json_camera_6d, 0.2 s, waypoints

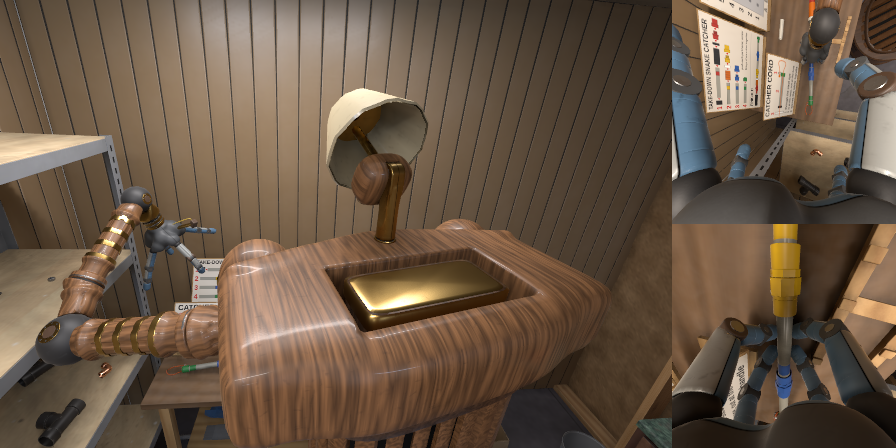R -382 592 1384, -11 84 54, -52 42 -75, 29, tips 0 -24 177, 25 1 178, 0 25 179, -24 0 178. L -549 130 1142, 20 72 66, 81 27 -53, 180, tips 0 99 179, 145 0 159, 0 -101 179, -146 0 158. Base. Camera 1127, 5 -92 -39
{"right": {"position": [-0.382, 0.592, 1.384], "rotation": [0.850, 0.358, -0.386, -0.516, 0.416, -0.749], "gripper": 0.029, "thumb": [0.000, -0.024, 0.177], "index": [0.025, 0.001, 0.178], "middle": [0.000, 0.025, 0.179], "ring": [-0.024, 0.000, 0.178]}, "left": {"position": [-0.549, 0.130, 1.142], "rotation": [0.557, -0.639, 0.530, 0.807, 0.267, -0.527], "gripper": 0.180, "thumb": [0.000, 0.099, 0.179], "index": [0.145, 0.000, 0.159], "middle": [0.000, -0.101, 0.179], "ring": [-0.146, 0.000, 0.158]}, "base": [0.000, 0.000, 0.000]}

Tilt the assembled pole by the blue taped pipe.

{"right": {"position": [-0.381, 0.586, 1.381], "rotation": [0.848, 0.364, -0.384, -0.516, 0.407, -0.753], "gripper": 0.014, "thumb": [0.001, -0.016, 0.174], "index": [0.013, -0.007, 0.172], "middle": [-0.007, 0.014, 0.173], "ring": [-0.013, 0.008, 0.172]}, "left": {"position": [-0.549, 0.130, 1.142], "rotation": [0.558, -0.639, 0.530, 0.807, 0.267, -0.527], "gripper": 0.166, "thumb": [0.000, 0.093, 0.179], "index": [0.146, 0.000, 0.158], "middle": [0.000, -0.090, 0.179], "ring": [-0.146, 0.000, 0.157]}, "base": [0.000, 0.000, 0.000]}
